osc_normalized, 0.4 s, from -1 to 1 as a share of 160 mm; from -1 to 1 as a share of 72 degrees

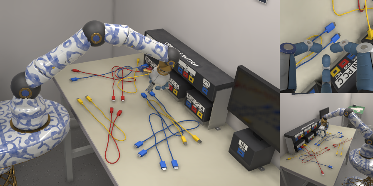R 618 -33 84, 2 48 -88, 88 41 24, 19, tips 0 -18 133, 15 8 133, -15 9 133. Base. Camera -122 -1173 909, 43 73 -53, 88 -47 7

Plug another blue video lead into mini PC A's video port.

[-0.017, 0.070, -0.111, 0.006, 0.003, -0.007, 0.74, 0.000, 0.006, 0.000, 0.000, 0.000, 0.000, 0.000, 0.000, 0.000, 0.000, 0.000, 0.000]
